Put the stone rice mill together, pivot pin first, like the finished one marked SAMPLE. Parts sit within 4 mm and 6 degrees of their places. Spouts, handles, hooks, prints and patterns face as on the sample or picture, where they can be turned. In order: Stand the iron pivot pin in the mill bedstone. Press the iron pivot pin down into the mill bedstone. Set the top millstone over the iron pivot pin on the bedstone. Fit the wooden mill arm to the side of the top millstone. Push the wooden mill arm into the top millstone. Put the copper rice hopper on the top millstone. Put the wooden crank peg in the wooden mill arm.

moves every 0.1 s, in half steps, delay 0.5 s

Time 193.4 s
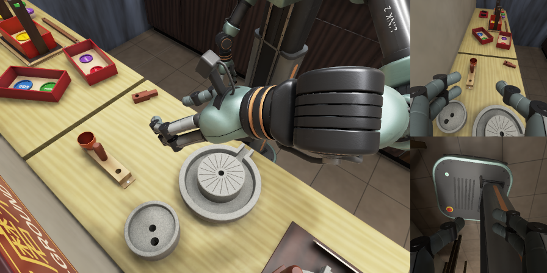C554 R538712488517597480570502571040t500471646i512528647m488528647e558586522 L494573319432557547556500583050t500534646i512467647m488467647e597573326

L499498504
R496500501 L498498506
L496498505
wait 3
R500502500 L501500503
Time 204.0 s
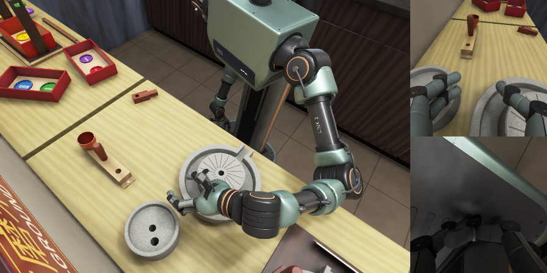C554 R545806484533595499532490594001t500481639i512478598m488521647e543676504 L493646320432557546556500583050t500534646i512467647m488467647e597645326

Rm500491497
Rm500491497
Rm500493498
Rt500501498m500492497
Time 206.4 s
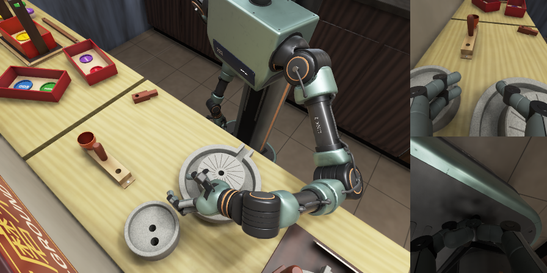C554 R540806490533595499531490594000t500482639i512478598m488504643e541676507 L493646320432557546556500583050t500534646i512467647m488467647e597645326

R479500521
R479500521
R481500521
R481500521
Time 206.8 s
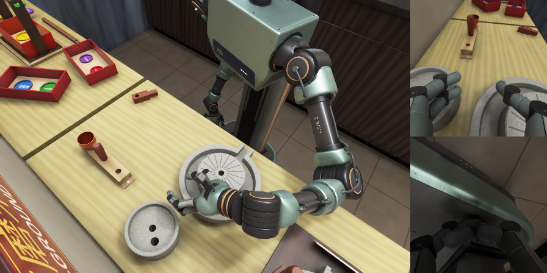C554 R536806494533595499531490594000t500482639i512478598m488504643e538676510 L493646320432557547556500583050t500534646i512467647m488467647e597645326

R481500519
R481500519
R484500518
R488500513
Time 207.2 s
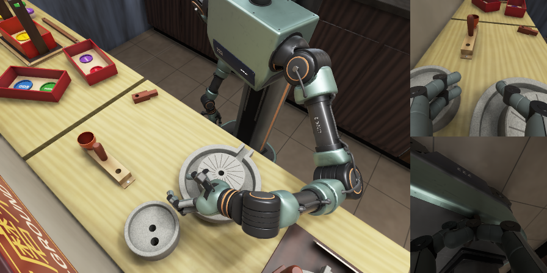C554 R532806498532595499532490594000t500482639i512478598m488504643e536676513 L493646320432557546556500583050t500534646i512467647m488467647e597645326

R491500510
hold
hold
hold
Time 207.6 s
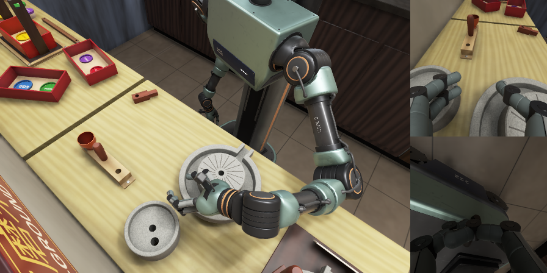C554 R528806501533595499532490594000t500482639i512478598m488504643e534676515 L493646320432557546556500583050t500534646i512467647m488467647e597645326

R502500501500504500500
R501500503500506500500
R501500503500512500500
R501500504500516500500
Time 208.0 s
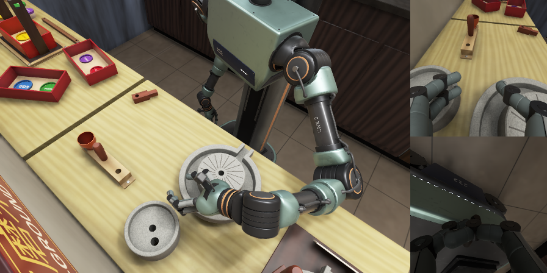C554 R527806503533595499532490594000t500482639i512478598m488504643e532677516 L493646320432557546556500583050t500534646i512467647m488467647e597645326

R499500504500520500500
R499500502500520500500
R499500502500516500500
R499500502500510500500
hold
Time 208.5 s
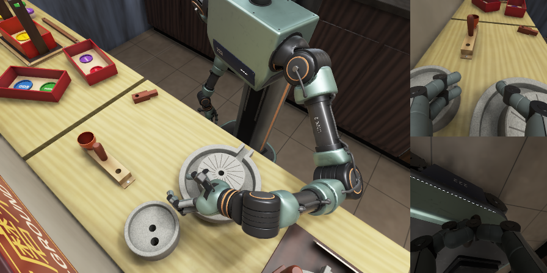C554 R527806503532595498536490593000t500482639i512478598m488504643e532676517 L493646320432557546556500583050t500534646i512467647m488467647e597645326

hold
R500500500t500499500m500509502
Rt500499498m500507501
Rt500497499m500507501
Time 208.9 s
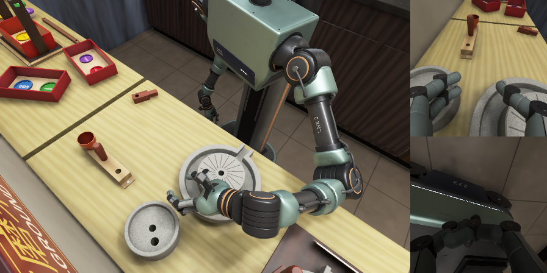C554 R527806504532595494546490588000t500482639i512478598m488504643e532676518 L493646320432557546556500583050t500534646i512467647m488467647e597645326

Rt500499499m500508501
Rt500500501m500509502
hold
Rm500504502
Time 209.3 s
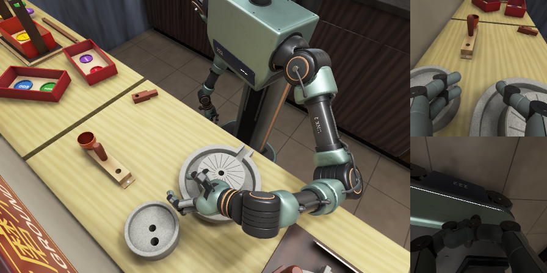C554 R527806504532595493549490587000t500482639i512478598m488504643e532676518 L493646320432557546556500583050t500534646i512467647m488467647e597645326

hold
Rm500500501
hold
hold
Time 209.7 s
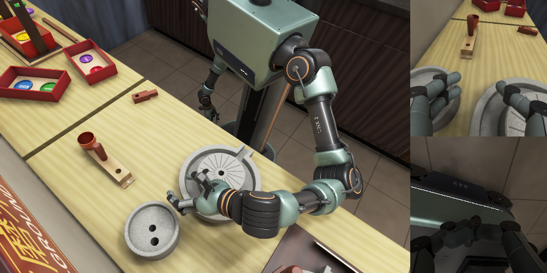C554 R527806504532595493549490587000t500481638i512478598m488516645e532676518 L493646320432557546556500583050t500534646i512467647m488467647e597645326

R500500500500498500500t500500501
R500502500500496500500
R500504500501494498500
R500506500501492498500
R501506498501492498500t500501499
R500506500t500501497
R500504500t500499498
R500504500500498500500t500498498
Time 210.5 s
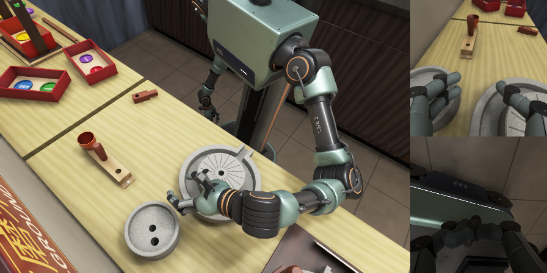C554 R527806504532595494548490587000t500481639i512478598m488518647e532676518 L493646320432557546556500583050t500534646i512467647m488467647e597645326

Rt500500499
Rt500500501
Rt500501502
Rt500500502
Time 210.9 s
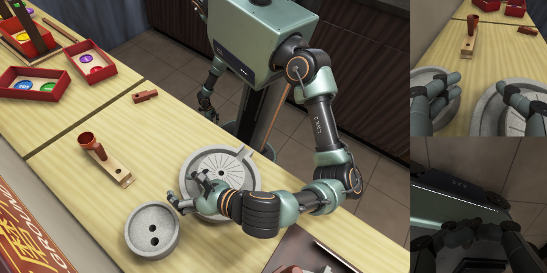C554 R527808503534594496543488589000t500482638i512478598m488518647e530677516 L493646320432557546556500583050t500534646i512467647m488467647e597645326

Rt500500502m500492500
Rm500486496
Rm500486496
Rm500489496
Rt500501498m500487494
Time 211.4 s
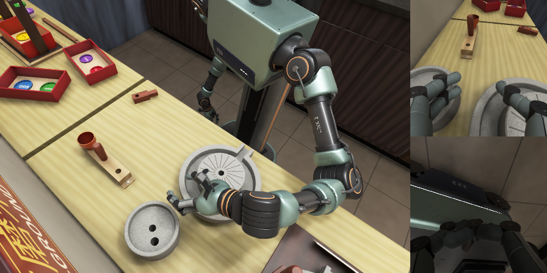C554 R527808503534594496543488590000t500481638i512478598m488518647e530678516 L493646320432557546556500583050t500534646i512467647m488467647e597645326

Rt500502497m500485492
Rt500502497m500484491
Rt500504497m500485491
Rt500508496m500485491
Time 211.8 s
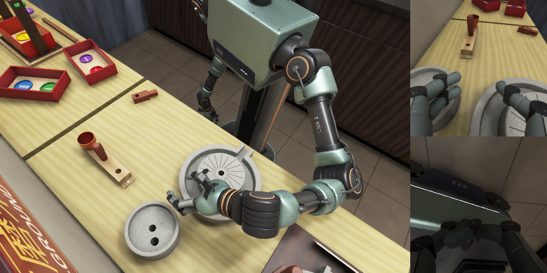C554 R527808503534594496543488590000t500480640i512478598m488507644e530678516 L493646320432557546556500583050t500534646i512467647m488467647e597645326

Rt500513495m500485491
hold
hold
R499496502t500505501m500498500 L501496503
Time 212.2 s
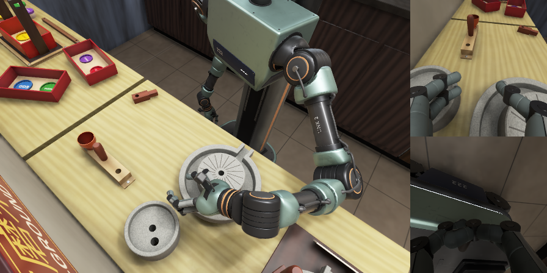C554 R527808503534594496543488590000t500477639i512478598m488502642e530678516 L493646320432557546556500583050t500534646i512467647m488467647e597645326

R499492502t500509500m500497499e500492500 L501490503e498494499
R499484502t500512497m500494497e500484500 L499482502e498484499
R500474500t500514495m500490494e499474497 L499472502e497476501
R500464500t500510495m500486492e500466500 L499464502e500466500
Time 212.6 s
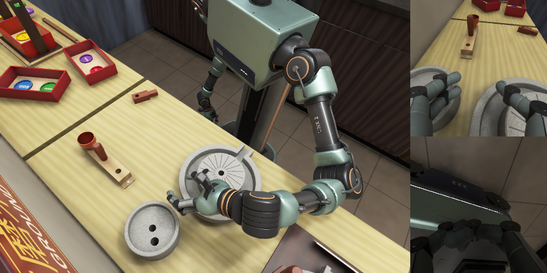C554 R527808503534594496543488590000t500478638i512478598m488502642e530678515 L493646320432557546556500583050t500534646i512467647m488467647e597645326

R502456501t500506496m500484492e502458501 L501456503e500458500
R500450500e505452504 L501450503e498454499
R500442500e510448509 L501442503e497452497
R499444502e508448509 L499442502e497452497
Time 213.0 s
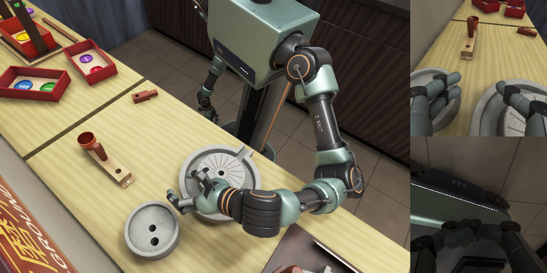C554 R527806504534594496543488590000t500482639i512478598m488507645e530676516 L493643320432557546556500583050t500534646i512467647m488467647e596644326

R499452502e501454503 L501452503e498456499
R499456502e498456499 L499456502e500456500
R500456500e498456499 L500454500e500456500
R500454500e500456500 L499452502e498456499
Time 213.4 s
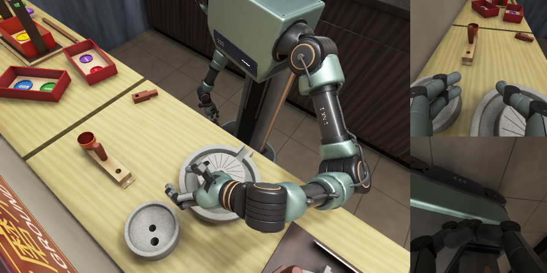C554 R527798503534594496543488590000t500483638i512478598m488507645e530668516 L493636320432557547556500583050t500534646i512467647m488467647e596636326

R500456500e499458497 L501456503e500456500
R501456503e498456499 L501454503e500456500
R502456501e499456497 L501456503e500456500
R502454501e500456500 L501454503e500456500
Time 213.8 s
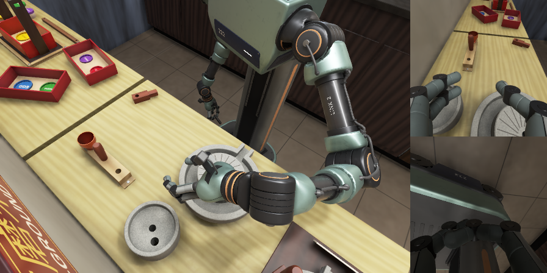C554 R526788503534594496543488590000t500482638i512478598m488506645e531658517 L493625320432557547556500583050t500534646i512467647m488467647e596626326

R500454500e498456499 L501454503e500456500
R499454502e500456500 L499452502e498456499
R499452502e499454502 L499450502e498456499
R499454502e500454500 L499454502e500454500
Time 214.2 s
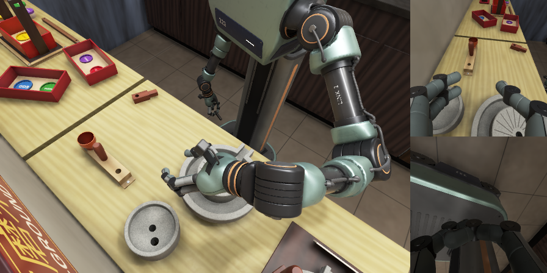C554 R527778504534594496543488590000t500482638i512478598m488506645e531649517 L493615320432557547556500583050t500534646i512467647m488467647e596617326

R500456500e498456499 L501454503e500454500
R500454500e500456500 L501452503e500454500
R502456501e500456500 L501454503e500456500
R501456503e500458500 L501456503e500458500
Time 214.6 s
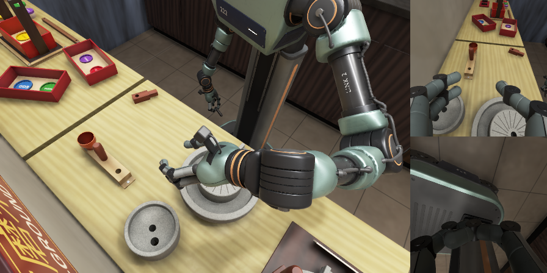C554 R527768503534594496543488590000t500482638i512478598m488506645e531640517 L493606320432557546556500583050t500534646i512467647m488467647e596608326

R500456500e500458500 L501456503e500458500
R500456500e498458499 L499456502e500458500
R500454500e500456500 L499454502e498456499
R499454502e498454499 L501452503e500454500
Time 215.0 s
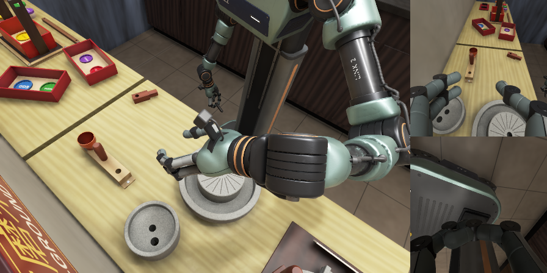C554 R527759503534594496543488590000t500482638i512478598m488506645e531631517 L493596320432557546556500583050t500534646i512467647m488467647e596599326

R499456502e498456499 L501454503e500456500
R499456502e500456500 L501454503e500456500
R500456500e498458499 L499456502e500458500
R502462501e494460494 L501462503e501458503
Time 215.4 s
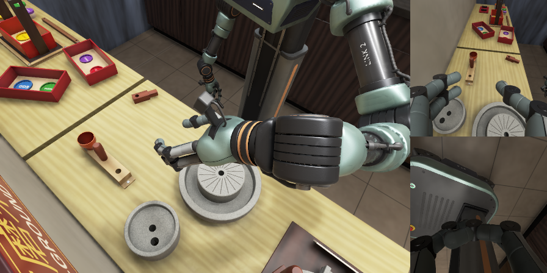C554 R527750503534594496543488590000t500482638i512478598m488506645e531622517 L493588320432557546556500583050t500534646i512467647m488467647e596590326

R502470501e488466490 L501470503e503464503
R500482500e492480493 L501480503e501476503
R498490499e497490497
hold
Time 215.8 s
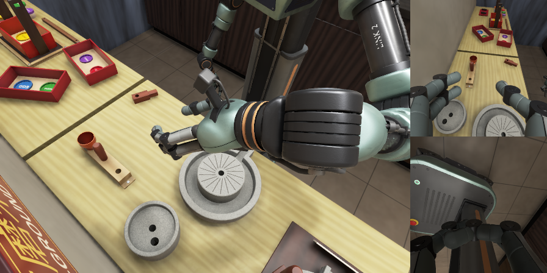C554 R526742503534594496543488590000t500482638i512478598m488506645e531613517 L493580320432557547556500583050t500534646i512467647m488467647e596581326

hold
R497490497499496502500 L501500504
R493482489496490507500 L501504509
R487468475491482514500 L502512513
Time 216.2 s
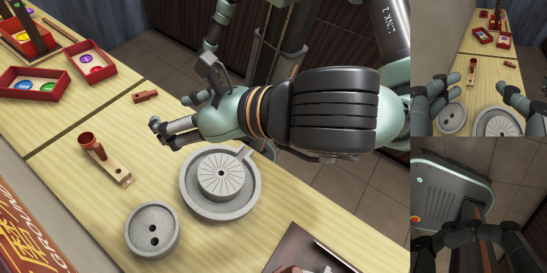C554 R527736503534594496543488590000t500482638i512478598m488506645e530606515 L493574320432557546556500583050t500534646i512467647m488467647e597573326

R478454462490474520500 L503520518
R473442454488466526500 L504528522501500503500
R469434446484462531500 L505534525
R468430442484458533500 L504536526
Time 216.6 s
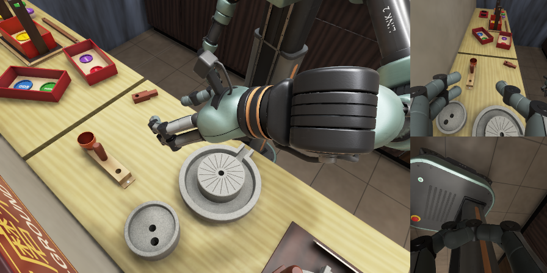C554 R526735503533594497541489590000t500482638i512478598m488506645e530605516 L493574320432557546556500583050t500534646i512467647m488467647e597573326

R465430443484458533500 L504536526499500502500
R463430443483458534500 L502536528
R465432443484460533500 L502534526501500503500
R464430441484458533500 L502536526
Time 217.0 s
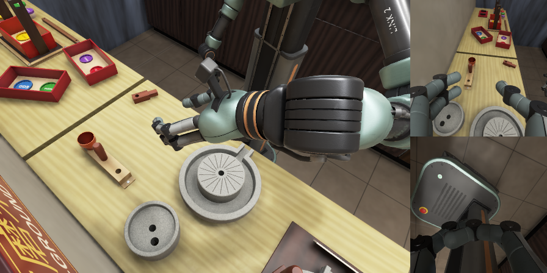C554 R521726495519598495523501597000t500482638i512478598m488506645e540600519 L493579323432556547556500583050t500534646i512467647m488467647e600574328

R463432443484458533500 L502536526
R465434445484458533500 L502536526
R465432445484460533500 L502536528502500501500
R463432443484458533500 L502536528501500503500
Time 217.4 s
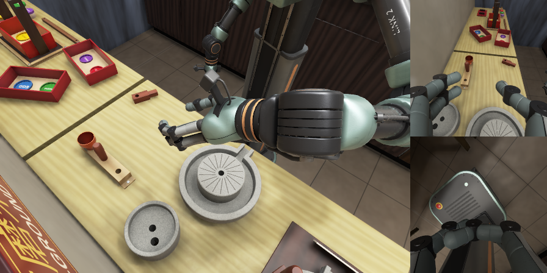C554 R513712483498599486492514599000t500482638i512478598m488506645e552592520 L494587328431555547556500583050t500534646i512467647m488467647e605575330

R463432444482458532500 L502536526
R463432444482458532500 L502536526
R463432444484458533500 L502536526502500501500
R461432444484456533500 L502536528
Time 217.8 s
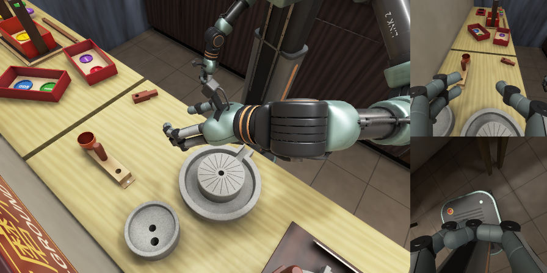C554 R506698470482595473460518590000t500482638i512478598m488506645e560586518 L495595333430554547556500583050t500534646i512467647m488467647e607578334

R463434444484458533500 L502536526501500503500
R463434444484458533500 L502536526
R461432444484458533500 L502536526
R460432446484456533500 L502536526
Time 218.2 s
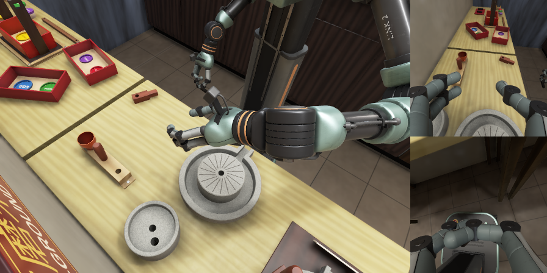C554 R498684458472585456432515572000t500482638i512478598m488506645e564582517 L495603338430553548556500583050t500534646i512467647m488467647e609582338

R459432443483456534500 L502536526499500502500
R460434446484458533500 L503532524
R459432443484458533500 L502528521502500501500
R460430441484458533500 L502518515
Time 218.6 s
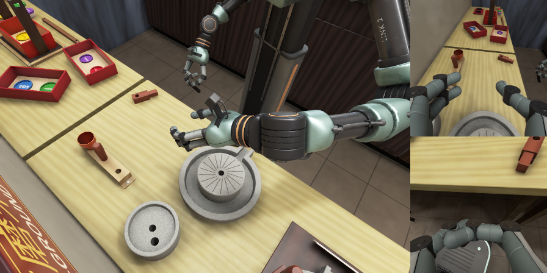C554 R490670446469573438412504548000t500482638i512478598m488506645e564583517 L496610343429551548556500583050t500534646i512467647m488467647e611587344

R460432441484458533500 L501512509
R460430441484458533500
R460434446484458531500
R465442451485462529500 L499498502
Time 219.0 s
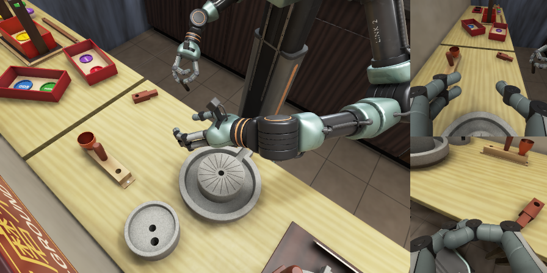C554 R482656434475558423403486520000t500482638i512478598m488506645e557588520 L497618348429551548556501583050t500534646i512467647m488467647e611591350

R469450459488468526500
R478462470490478518500
R487474481495486511500
R496488492
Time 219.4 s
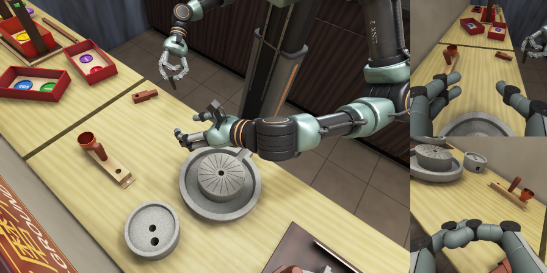C554 R474642421488545411407464494000t500482638i512478598m488506644e545597520 L497620349429550549556500583050t500534646i512467647m488467647e611594353

hold
hold
hold
R501498503
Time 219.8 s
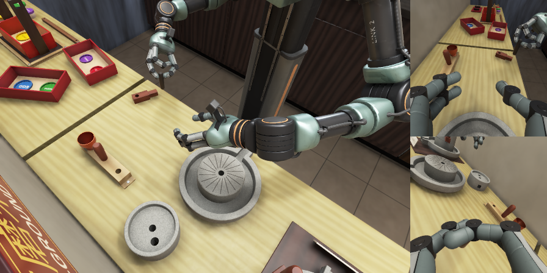C554 R469633414499537407416450480000t500482638i512478598m488506644e531604518 L496620349429550549556500583050t500534646i512467647m488467647e611594353

hold
hold
hold
B501502503
R501498503 B503507513
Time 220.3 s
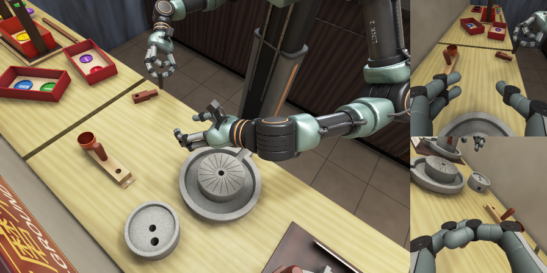C554 R468632413501537407417448478000t500482638i512478598m488506644e530605517 L497620349429550549556500583050t500534646i512467647m488467647e611594353

B507515529
B510524544
B513532557
R504498493 B514538567
B515541573
B515542577
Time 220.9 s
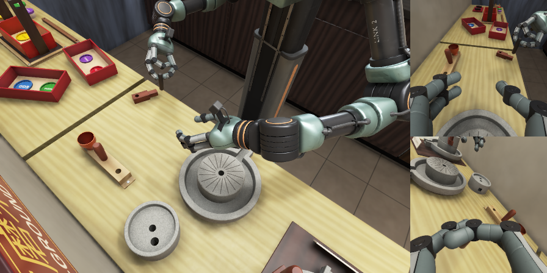C554 R469632410503536407418448477000t500482638i512478598m488506644e529605515 L499620347428551547554500584050t500534646i512467647m488467647e612594353

B515542577
B514540573
B513536566
B512531558
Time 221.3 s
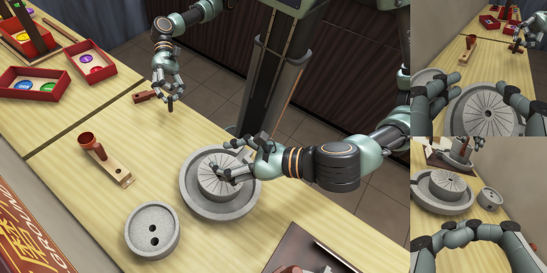C554 R482632381519537409423448463000t500482638i512478598m488506644e523605498 L521620324421551534540500592050t500534646i512467647m488467647e630594350

B509523544
B506515529
B503507513
hold
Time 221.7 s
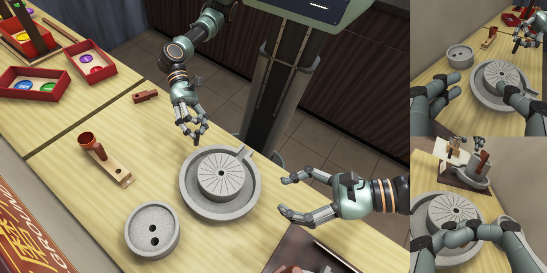C554 R504632351538537415432448448000t500482638i512478598m488506644e520605473 L555620303415550517519500598050t500534646i512467647m488467647e655593351

hold
hold
hold
hold
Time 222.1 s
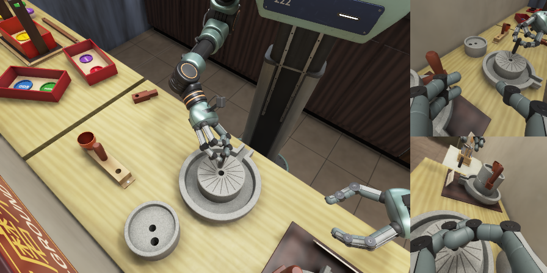C554 R518632336547537420439448441000t500482638i512478598m488506644e520605458 L574620295414550508508499600050t500534646i512467647m488467647e671594355

hold
hold
hold
R499502502
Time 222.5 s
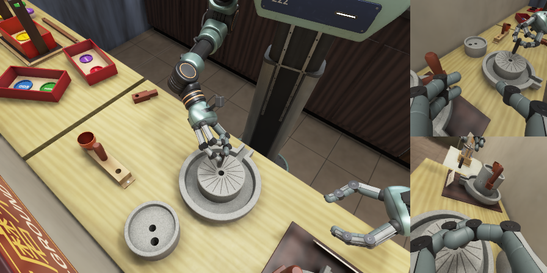C554 R518632336547536420439448440000t500482638i512478598m488506644e520605457 L574620295414550507508500600050t500534646i512467647m488467647e671594355

R501506503499500497500
R502512501
R502518501499500496500
R502520501499500496500
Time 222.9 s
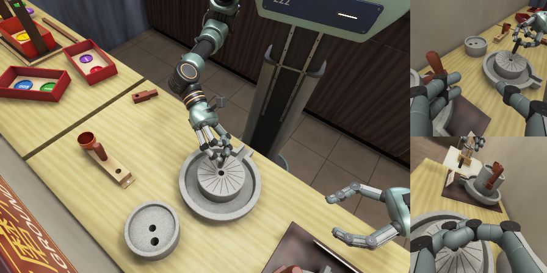C554 R518632336547537420439448440000t500482638i512478598m488506644e520605457 L574620295414550507508500600050t500534646i512467647m488467647e671594355

R502518501499500496500
R502514501499500496500
R501510503
R501504503
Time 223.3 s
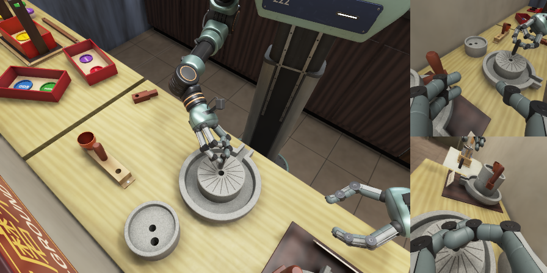C554 R519634336548536420438449441000t500482638i512478598m488506644e520605457 L574620295414550507508500600050t500534646i512467647m488467647e671594355

hold
hold
hold
R499500502498500499500
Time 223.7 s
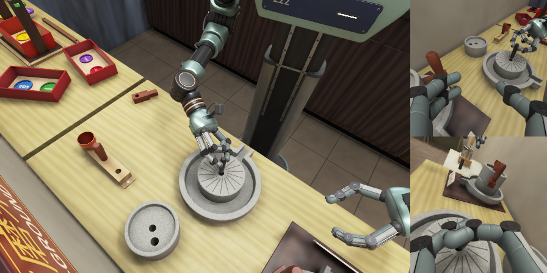C554 R519637336549534419437450441000t500482638i512478598m488506644e521606455 L574620295414550507508500600050t500534646i512467647m488467647e671594355

R499502502
R499506502
R501510503
R501514503
R499516502
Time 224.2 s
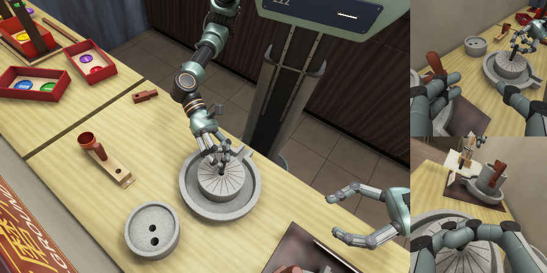C554 R519638336549534419436451441000t500482638i512478598m488506644e521606455 L574620295414550507508500600050t500534646i512467647m488467647e671594355

R499516502
R499516502
R499518504
R499520504
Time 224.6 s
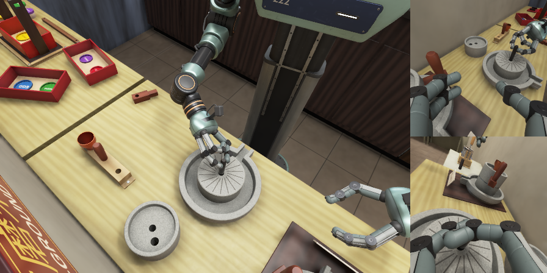C554 R519640336549533419436450441000t500482638i512478598m488506644e521606455 L574620295414550507508500600050t500534646i512467647m488467647e671594355

hold
hold
hold
Rt500482505m500508499
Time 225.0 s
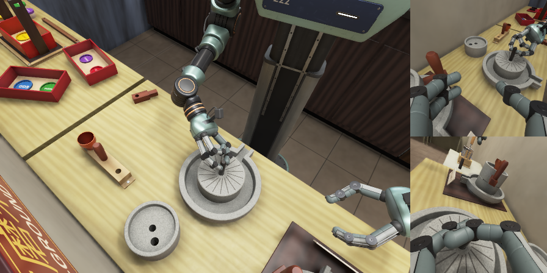C554 R519642335549532419436450442000t500484637i512478598m488507645e521606454 L574620295414550507508500600050t500534646i512467647m488467647e671594355

Rt500481505
Rt500482504m500508499
Rt500492501m500512501
Rt500501500m500507502
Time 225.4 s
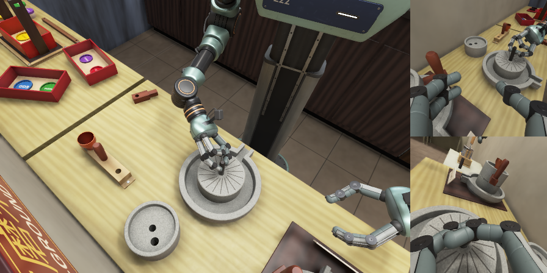C554 R519643335549532419436450442000t500485636i512478598m488509645e521606454 L574620295414550507508500600050t500534646i512467647m488467647e671594355

Rt500505500m500504502
hold
hold
hold
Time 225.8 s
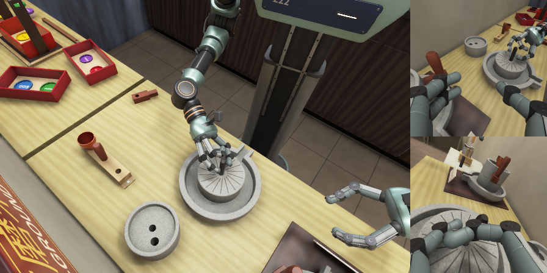C554 R519645336549533419436450441013t500467641i512478598m488516644e521606454 L574620295414550507508500600050t500534646i512467647m488467647e672594355

R499492502t500501499
R499486502
R499474502
R499464502
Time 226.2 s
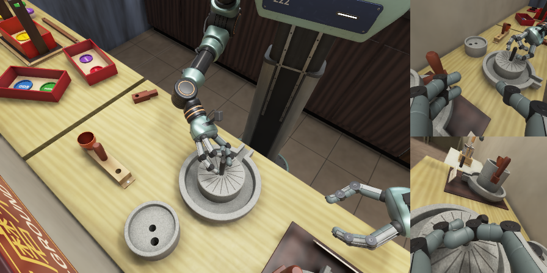C554 R519644336549533419436450441012t500471641i512478598m488522646e521606454 L574620295414550507508500600050t500534646i512467647m488467647e671594355

R499460502
R501460503
R501468503
R499478502
hold
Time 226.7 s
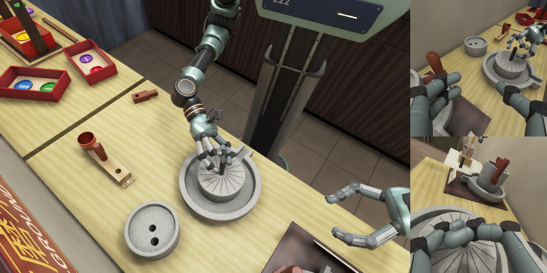C554 R519643336549533419436450441011t500472640i512478598m488522646e521606454 L574620295414550507508500600050t500534646i512467647m488467647e671594355

R499496502
hold
hold
R501498503501502496500t500474505i500530542m500501500
